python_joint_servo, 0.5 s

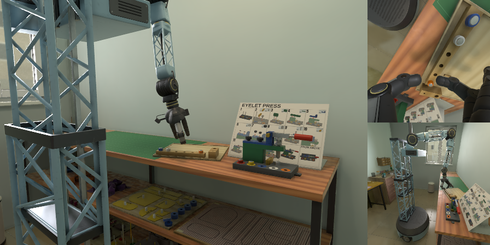R joints -26 75 -10 118 15 -19 -33, 532 61 84, 18 -19 -96, 74 67 0, 31, tips 0 -28 158, 30 125 157, 0 26 160, -30 123 158. Torso joints 892. Base. Camera -396 -733 332, 76 64 -12, 65 -76 -1
arm.servo_j([-0.453, 1.301, -0.176, 2.067, 0.265, -0.324, -0.576])
arm.gripper.move(0.031)
arm.move_thumb(0.000, -0.028, 0.158)
arm.move_index(0.030, 0.125, 0.157)
arm.move_middle(0.000, 0.026, 0.160)
arm.move_ring(-0.030, 0.123, 0.158)
torso.move(0.892)
base.move(0.000, 0.000, 0.000)

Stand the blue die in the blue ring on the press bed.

arm.servo_j([-0.768, 1.309, -0.246, 1.966, 0.738, -0.080, -0.519])
arm.gripper.move(0.030)
arm.move_index(0.030, 0.124, 0.157)
arm.move_ring(-0.030, 0.125, 0.157)
torso.move(0.891)
